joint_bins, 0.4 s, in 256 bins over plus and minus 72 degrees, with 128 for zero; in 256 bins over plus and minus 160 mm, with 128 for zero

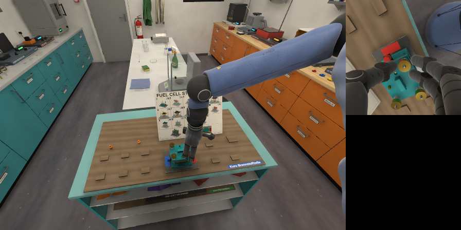R joints 106 34 -116 133 -69 -2 31, 543 -126 140, 1 0 -100, -90 43 -1, 23, tips 0 -23 177, 15 23 178, -15 22 178. Torso joints 771. Base. Head -4 42. Camera 140 -11 754, 74 -4 -67, -6 -100 0

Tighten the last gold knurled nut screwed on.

130 127 126 128 130 129 55 39 128 128 128 128 128 128 128 128 128 127 128 128 128 128 128
